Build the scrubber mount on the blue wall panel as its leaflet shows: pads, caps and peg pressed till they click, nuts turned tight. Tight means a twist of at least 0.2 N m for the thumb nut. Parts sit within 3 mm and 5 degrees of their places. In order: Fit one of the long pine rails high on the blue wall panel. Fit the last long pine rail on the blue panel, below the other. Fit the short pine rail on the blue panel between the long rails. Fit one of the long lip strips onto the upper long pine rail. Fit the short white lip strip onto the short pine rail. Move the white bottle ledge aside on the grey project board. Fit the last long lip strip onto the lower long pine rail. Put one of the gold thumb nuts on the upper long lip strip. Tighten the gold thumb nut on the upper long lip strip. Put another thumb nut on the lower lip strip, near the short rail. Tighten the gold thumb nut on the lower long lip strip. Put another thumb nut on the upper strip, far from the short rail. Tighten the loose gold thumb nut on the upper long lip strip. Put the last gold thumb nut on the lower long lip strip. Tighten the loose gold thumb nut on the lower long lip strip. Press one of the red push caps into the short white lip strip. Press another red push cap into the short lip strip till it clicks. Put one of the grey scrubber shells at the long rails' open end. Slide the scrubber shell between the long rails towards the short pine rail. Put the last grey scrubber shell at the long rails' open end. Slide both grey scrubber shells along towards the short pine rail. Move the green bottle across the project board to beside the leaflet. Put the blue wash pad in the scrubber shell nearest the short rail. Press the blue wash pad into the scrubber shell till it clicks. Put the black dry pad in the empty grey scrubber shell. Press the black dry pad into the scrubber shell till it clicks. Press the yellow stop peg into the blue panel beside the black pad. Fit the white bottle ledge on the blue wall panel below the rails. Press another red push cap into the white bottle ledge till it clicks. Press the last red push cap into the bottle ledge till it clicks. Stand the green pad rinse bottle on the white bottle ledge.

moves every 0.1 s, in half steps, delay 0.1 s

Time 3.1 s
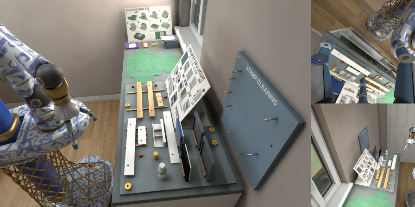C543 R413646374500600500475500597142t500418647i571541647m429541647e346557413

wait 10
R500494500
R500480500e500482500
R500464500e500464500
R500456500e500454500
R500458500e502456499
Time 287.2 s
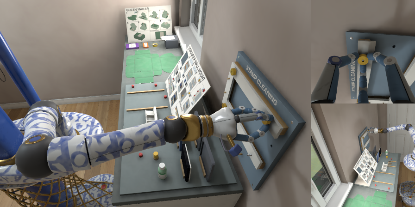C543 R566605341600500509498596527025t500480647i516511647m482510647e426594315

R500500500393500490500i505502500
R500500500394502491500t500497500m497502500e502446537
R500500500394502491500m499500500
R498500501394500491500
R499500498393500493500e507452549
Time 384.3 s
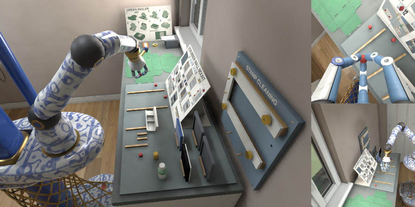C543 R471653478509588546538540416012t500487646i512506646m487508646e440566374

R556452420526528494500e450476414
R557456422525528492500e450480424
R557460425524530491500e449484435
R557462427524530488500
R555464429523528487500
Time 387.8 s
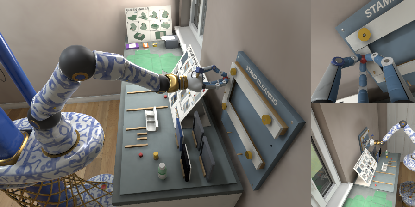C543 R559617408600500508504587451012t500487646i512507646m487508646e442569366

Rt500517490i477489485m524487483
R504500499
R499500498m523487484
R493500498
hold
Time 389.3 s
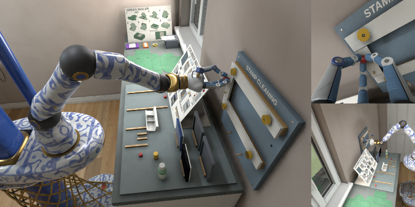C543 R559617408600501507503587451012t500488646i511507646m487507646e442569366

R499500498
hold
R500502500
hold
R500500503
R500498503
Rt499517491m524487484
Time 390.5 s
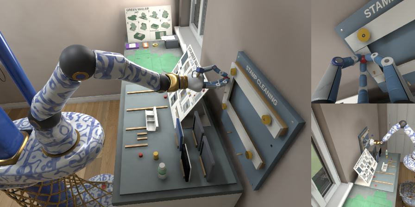C543 R559617408600501507503587451012t500488646i511507646m487508646e442569366

hold
R498502501
R498502504
R499500506
hold
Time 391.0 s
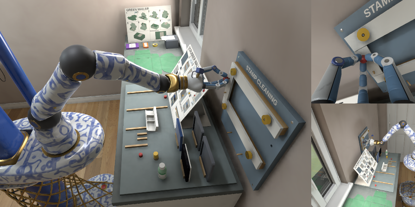C543 R559618408600501507503587451012t500488646i512507646m487508646e442569366

R501498502
R502498499
R503498500
R506500501
hold
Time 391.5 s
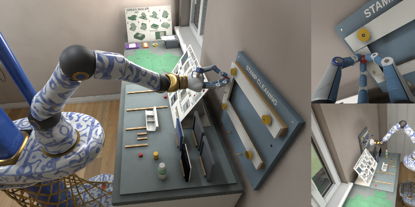C543 R559617408600501507503587451012t500488646i512507646m487508646e442569366

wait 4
R498500501
hold
hold
R506500501t499519488i475487482m528485479
R514500501t499522487i472486480m530484477
R517502502t499522486i472485479m530484476
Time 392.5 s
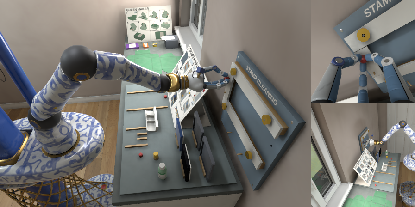C543 R560617408600501507503587451011t500488646i512507646m487508646e442569366

R514500501t499522487
R514502501t499522487i471486479
R511502501
R506502501
R501502502
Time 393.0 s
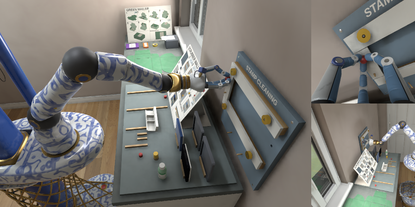C543 R561617408600501507503587451011t500488646i512507646m487508645e443570366

R497502500
R493502501
Rt499522486
R494500499
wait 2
Rt499512494i484493491m517491490
Rt500499500i499500500m501500500
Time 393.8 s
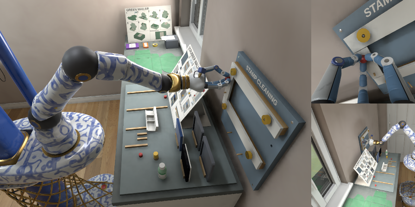C543 R561617408600501507503587451011t500488646i512507646m487508645e443570366

Ri501500500m499500500
Rt500499500i501501500m499501500
Rt500499499i501501499m499501499
Rt500498499i501501499m498501499
Rt500491500i507504500m493504500
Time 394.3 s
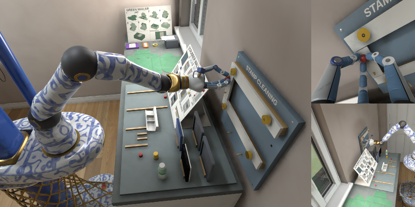C543 R560617408600501507503587451017t500485646i514508646m485509646e442569366

Ri507504500
R500500500m496502501
hold
R489500499
R470500499
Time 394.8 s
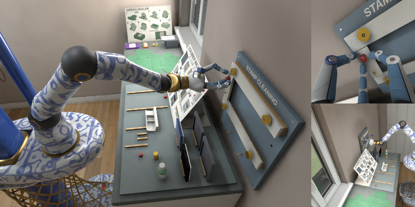C543 R560618408600501507503587451032t500476646i521512646m479512646e442569366

R446502503498498501500
R426508514495496504500
R415516532489492506500
R413526551485488510500
R421532565480486511500
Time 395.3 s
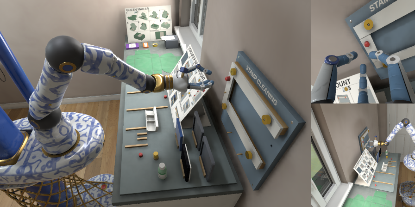C543 R542620413599504512503585447033t500476646i522512646m479512647e435563367

R430538573476482515500
R439540574473478517500
R448538569471476516500
R458536563473476514500
R465534558473476514500
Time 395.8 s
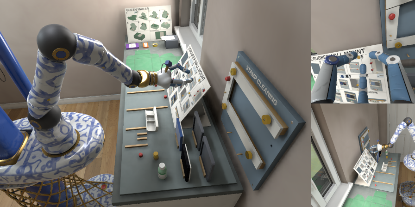C543 R526631432594521527504570429033t500476646i521512646m479512647e428558374

R468532552472474513500
R473530549472474513500
R476528546473474512500
R477528545473472512500
R481528539472472510500
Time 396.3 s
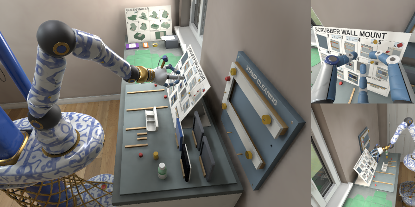C543 R518639446583539540516552416033t500476646i522512646m479512647e427556378

R484526537472472510500
R484524537474472509500
R484524534474472509500
R485524533474472509500
R487524531474472509500
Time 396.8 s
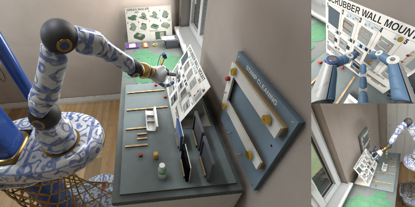C543 R513647456568557547535532412033t500476646i522512646m479512647e427557383

R489524530475472508500
R487524529475472508500
R489522527474470506500
R490520526474470506500
R492522525475470508500
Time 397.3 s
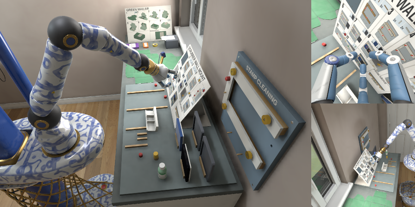C543 R509655464549573548559513420033t500476646i522512646m479512647e428559393

R492524525475472508500
R492524525474470506500
R492524525475470505500
R492524522477470506500
R494524521477470506500
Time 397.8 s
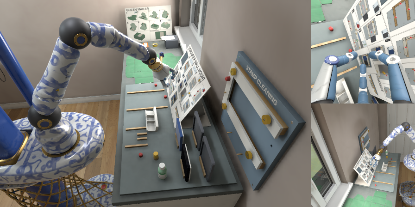C543 R506661470534584542576501435033t500476646i522512646m479512647e431562400

R494524521477470506500
R495524519477470506500
R495524519477470506500
R495526519478470508500
R497528518478470508500
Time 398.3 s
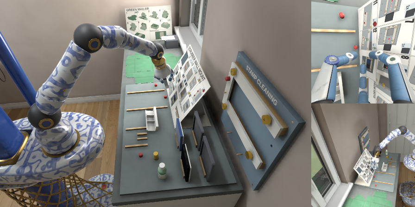C543 R504669475516595528593495463033t500476646i522512646m479512647e439572410

R496528517478468505500
R496528517478468505500
R494530515478468508500
R497534513478470508500
R499538511478470508500
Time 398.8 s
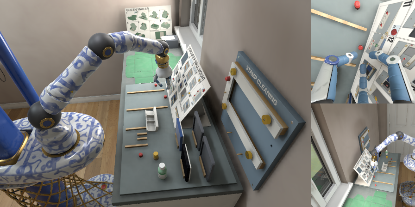C543 R503676479505599513599496489033t500476646i522512646m479512647e444582417

R499542508479474507500
R499546506484480506500
R500546503491488502500
R500544500497494500500
R500534500
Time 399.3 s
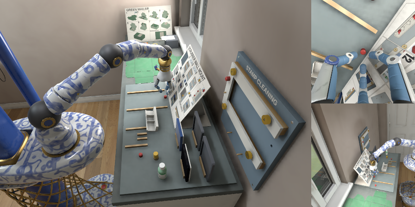C543 R502689480499600500600501508033t500476646i522512646m479512647e448598426

R499516498500500500500
hold
hold
R500500500
R500506500t500505500i497498500m504498500
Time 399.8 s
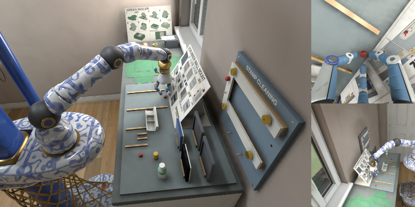C543 R502691480499600500600501509033t500476646i522512646m479512647e449598426

R500516500
R500522500t500505500i497498500m504498500
R500522500t500505500i496498500m504497500
R500518500t500505500m504497500
R500512500t500505500i496498500m504497500
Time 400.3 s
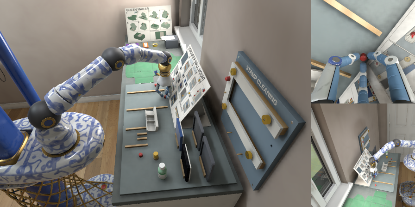C543 R502695480499600500600501508021t500483646i518510646m484509647e449601427

R500508500t500505500i496498500m505498500
Rt500505500m505498500
Rt500503498i496498498m505498497
Rt500510495i487493493m513492492
Rt500516490i479488486m521488485
Rt500518490i477487485m523487484
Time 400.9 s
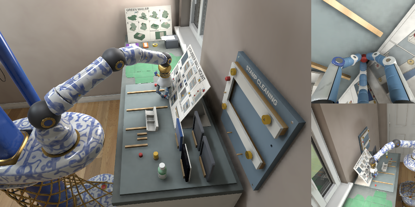C543 R502697480499600500600501508013t500487646i514508646m488507646e449602427

Rt500517490
R500490500500500497500
R500476500502502496500
R500472497508502494500
R500478497514504489500
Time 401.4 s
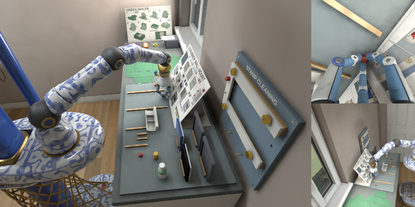C543 R502694480501600501600499508012t500488646i514508646m488506646e448597426

R500482497520504483500
R497482497523504481500
R499478493528504480500
R500472490529504479500
R500468487528504477500
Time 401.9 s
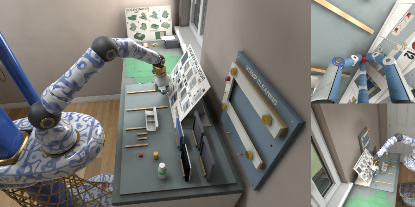C543 R503690480516597518599484503011t500488646i514508646m488506646e445584419

R500466484527502476500
R502464480528500474500
R505462475527500473500
R509456467524502472500
R511452463523502471500
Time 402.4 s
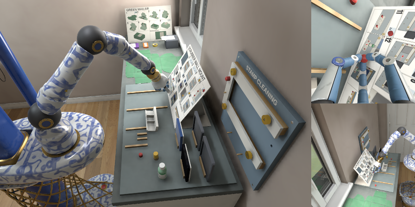C543 R504680476537583541592462494012t500488646i514508646m488506646e439571408

R514450454521502469500
R521448444517504468500e475470469
R523444434513506466500i478486485m523489485e469470479
R527442429509510467500
R533444421507514468500
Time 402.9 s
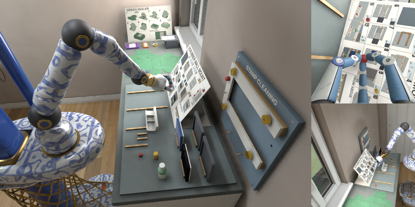C543 R509666462560561552577439483011t500488646i514508646m488506646e432562399

R538446417505516468500
R539450416503520469500
R541454417503522472500
R545456416504524473500
R551456417504524473500
